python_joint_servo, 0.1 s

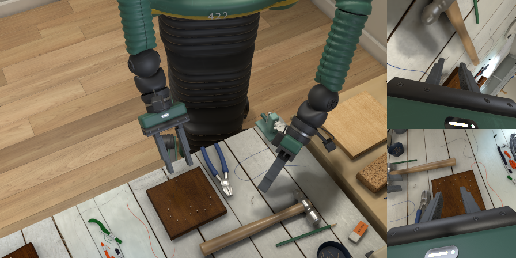R joints 6 44 6 117 149 24 8, 603 -136 872, 63 25 -73, 37 -93 0, 40. L joints 18 66 20 93 95 22 -51, 639 80 802, 48 -54 -69, 60 -36 71, 34. Torso joints 647. Camera 1181 -147 1780, -60 5 -80, 8 100 0
right.servo_j([0.111, 0.767, 0.113, 2.047, 2.596, 0.421, 0.141])
right.gripper.move(0.040)
left.servo_j([0.318, 1.154, 0.347, 1.619, 1.662, 0.387, -0.885])
left.gripper.move(0.034)
torso.move(0.647)

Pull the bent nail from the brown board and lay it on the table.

left.servo_j([0.357, 1.041, 0.346, 1.722, 1.621, 0.403, -0.837])
left.gripper.move(0.040)
